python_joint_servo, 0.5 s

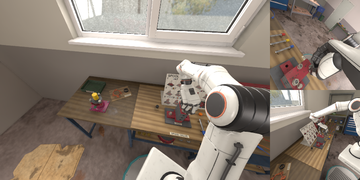R joints -23 25 90 -60 125 112, 511 106 236, -3 -2 -100, -66 -75 4, 26, tips 21 43 176, 33 90 178, 9 90 178, -14 57 94, -31 55 84. Torso joints 591. Base. Camera 7 204 807, 56 40 -73, 58 -82 0
arm.servo_j([-0.403, 0.442, 1.573, -1.043, 2.181, 1.962])
arm.gripper.move(0.026)
arm.move_thumb(0.021, 0.043, 0.176)
arm.move_index(0.033, 0.090, 0.178)
arm.move_middle(0.009, 0.090, 0.178)
arm.move_ring(-0.014, 0.057, 0.094)
arm.move_little(-0.031, 0.055, 0.084)
torso.move(0.591)
base.move(0.000, 0.000, 0.000)

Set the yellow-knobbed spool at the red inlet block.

arm.servo_j([-0.468, 0.337, 1.709, -1.074, 1.972, 1.849])
arm.move_thumb(0.022, 0.043, 0.176)
arm.move_middle(0.009, 0.089, 0.178)
arm.move_little(-0.030, 0.055, 0.084)
